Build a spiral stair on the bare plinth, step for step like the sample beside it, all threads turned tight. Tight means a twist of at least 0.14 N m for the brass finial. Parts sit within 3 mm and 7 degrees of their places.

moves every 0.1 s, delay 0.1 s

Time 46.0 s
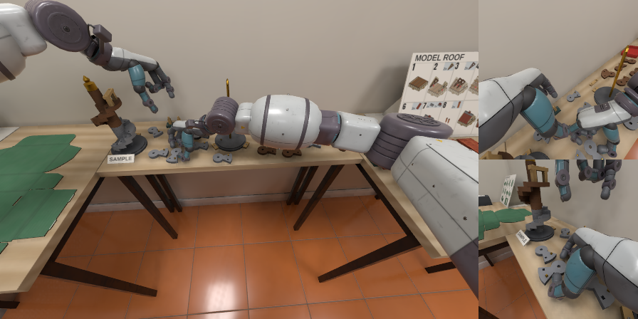C548 R440605358456586474437491577025t524527634i525590635m508554592e591561322 L434565379528596492471501404051t522491653i521393654m508446592e343515266

R499498498506497487500
R499499498505497488500
R499501499504498492500t501501500
R499503499503499495500t502502499
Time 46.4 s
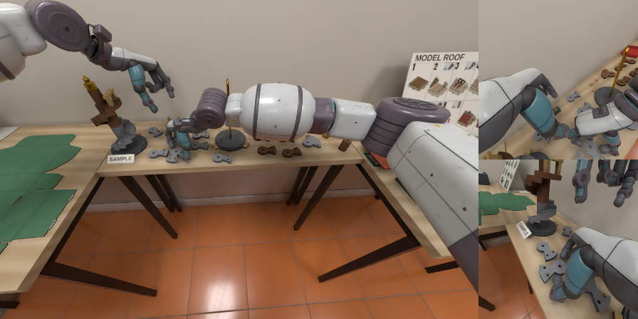C548 R440605357473594480433496574029t522523634i525590635m508554592e586554326 L434565379528596492471501404051t522491653i521393654m508446592e343515266

R500504500
R499503500500500499500t502501499
Rt501501500
R499502500
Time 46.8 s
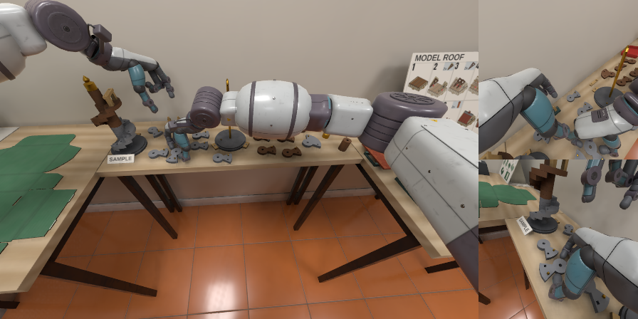C548 R440606357476595481432498574026t524526633i525590635m508554592e584553326 L434565379528596492471501404051t522491653i521393654m508446592e343515266

R500502500
hold
Rt500501500i500499500
Rt500504500i501496500
Rt500507500i501493500
Rt500510501i501495500
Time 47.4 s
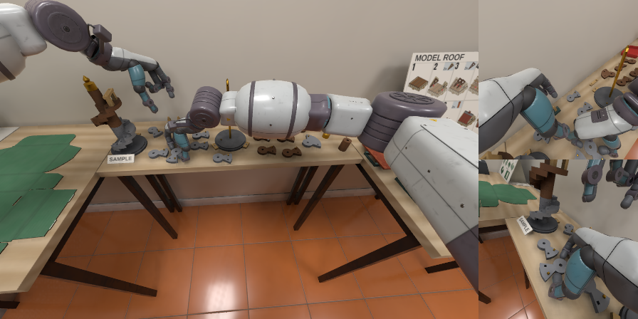C548 R440606357476595481432498574023t525528633i525588635m508554592e585553326 L434565379528596492471501404051t522491653i521393654m508446592e343515266

Ri500495500
Rt499498500i500498499
Rt500499499i501495498m500500497
Rt499502498i501493497m500500496
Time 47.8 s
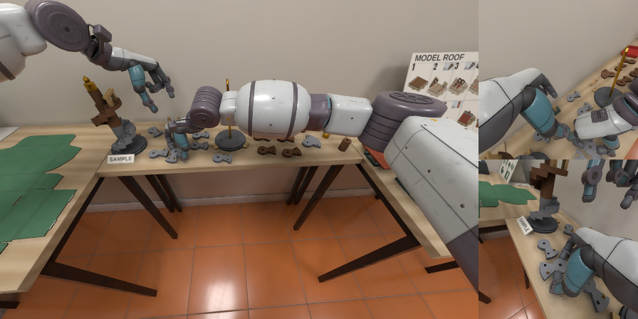C548 R440606357476595481432498574018t525531633i525585636m508554592e585553326 L434565379528596492471501404051t522491653i521393654m508446592e343515266

R500502500t500503499m500500496
Rt500506499i501493498m501500496
Rm501500496
Ri501492498m500500496
